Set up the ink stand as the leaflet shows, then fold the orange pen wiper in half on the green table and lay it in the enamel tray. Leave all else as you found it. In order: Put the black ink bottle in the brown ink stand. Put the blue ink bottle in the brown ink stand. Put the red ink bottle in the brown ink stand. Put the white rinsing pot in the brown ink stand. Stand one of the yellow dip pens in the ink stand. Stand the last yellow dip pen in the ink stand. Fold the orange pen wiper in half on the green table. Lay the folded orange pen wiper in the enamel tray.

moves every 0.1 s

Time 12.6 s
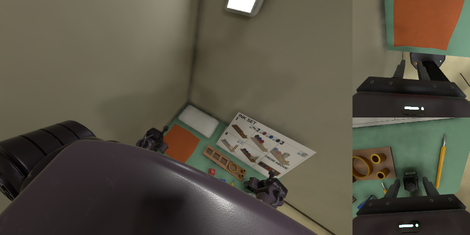C559 R619719256500600501581500442062e549628212 L478692307500600500581500442032e437618228

hold
hold
hold
hold
hold
R499495499
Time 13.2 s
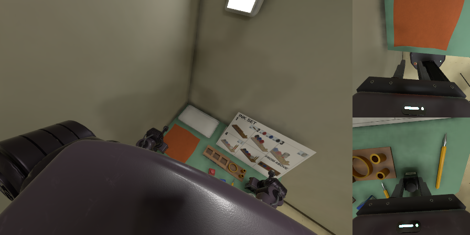C559 R619719256500600501581500442037e549628212 L478693307500600500581500442032e437618228

R499489500
R500478500
R499469500
R496464503500497500500
R492464506500494500500
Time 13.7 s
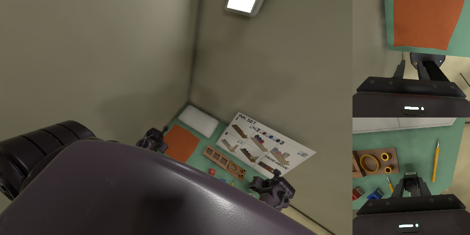C559 R619706257501600501582500443037e545627209 L478692307500600500581500442032e437618229

R486476513500489500500
R481490519499485500500
R479497521499483500500
R479499521500482500500
R478499521501482500500
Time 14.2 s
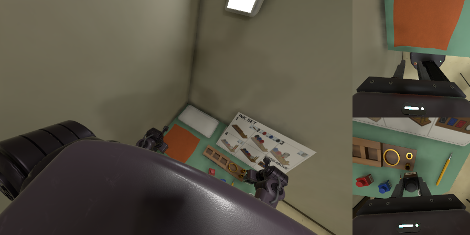C559 R609700267501600500595499468037e546627204 L478693307500600500581500442032e437618229

R477499521500482500500
R477499522500482500500
R477500522500482501500
R478500521500482501500
R478499521500482500500
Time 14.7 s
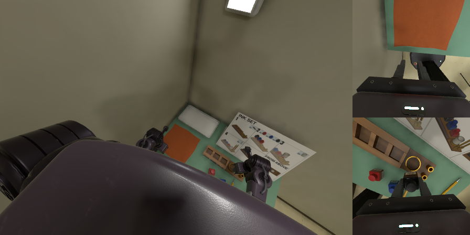C559 R596700279500600500600500503037e551627203 L478693307500600500581500442032e437618228

R478499522500482500500
R477499522500483501500
R477499521500483501500
R478499521500482501500
R478499522500482501500
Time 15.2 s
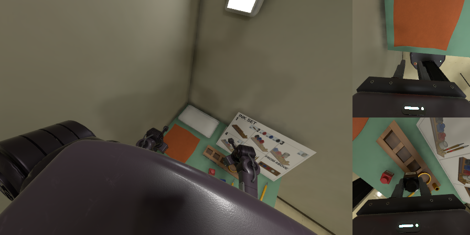C559 R584700291500600499593501537037e556628207 L478693307500600500581500442032e437618228

R477499522501482500500
R477499522501482500500
R478499521500482501500
R478499522500482501500
R477500522501483500500
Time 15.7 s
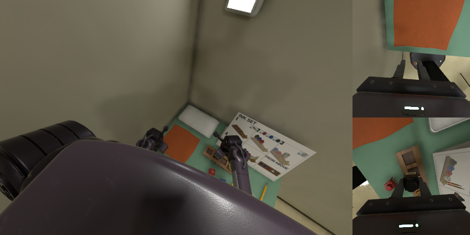C559 R571700304499600499574501567037e559629217 L478693307500600500581500442032e437618228

R479505519501484500500
R483511515501487501500
R489518510501492501500
R495522505501496500500
R499518501
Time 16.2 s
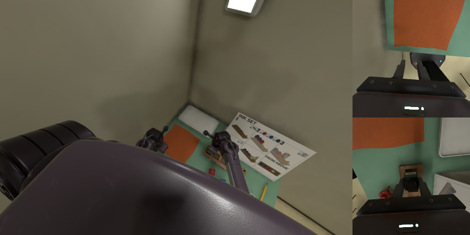C559 R564708311499600500559500581037e562628225 L478693307500600500581500442032e437618228

R500512499
R500505499
R500501498500500500500
hold
hold
hold
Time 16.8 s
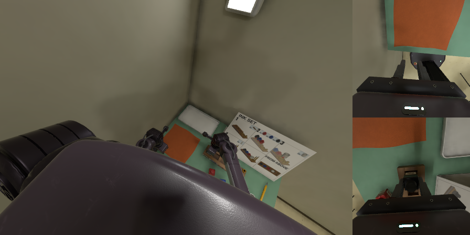C559 R563711311499600500559500581037e563628226 L478693307500600500581500442032e437618228

R500501500
R500502500
R500502500
R500503500
R499504499
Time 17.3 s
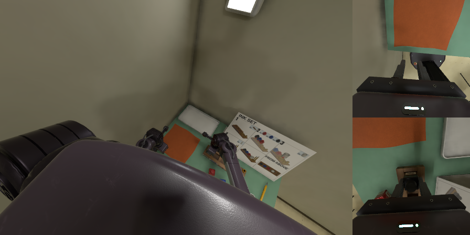C559 R563713312499600500559500581037e563628227 L478693307500600500581500442032e437618228

R499504499
R500503499
R500503499
R500504499
R500504499
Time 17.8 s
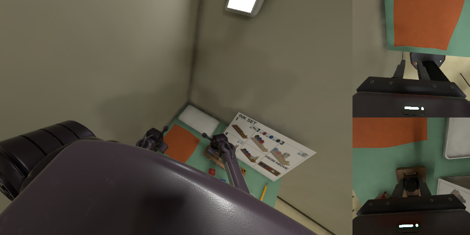C559 R563716311499600500559500581037e564628228 L478693307500600500581500442032e437618228

R500503500
R500503499501500500517
R500502499
hold
hold
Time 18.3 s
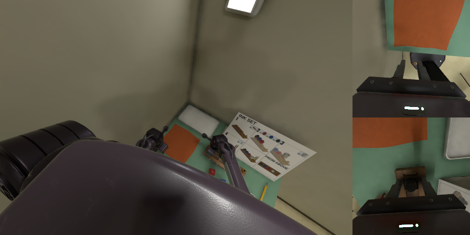C559 R563717312499600501559500581054e564627228 L478693307500600500581500442032e437618228

hold
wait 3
R500494499
R500488499
R500479499
R500471497499499500504
